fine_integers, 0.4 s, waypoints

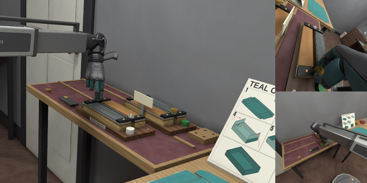R 636 286 77, 0 0 -100, -24 -97 0, 19, tips 16 29 122, 25 62 123, 6 64 123, -8 28 65, -17 31 56. Base. Camera 200 -1090 527, 39 88 -28, 92 -38 9
63592,28563,7682,-31153,3733,-20,1883,1592,2922,12193,2467,6174,12273,560,6437,12273,-762,2836,6450,-1674,3106,5613,0,0,0

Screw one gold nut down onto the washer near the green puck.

63442,28629,7730,-31136,3703,58,2740,1601,2390,12211,2492,6846,12302,561,7030,12279,-770,2838,6513,-1580,3120,5678,3,-44,2
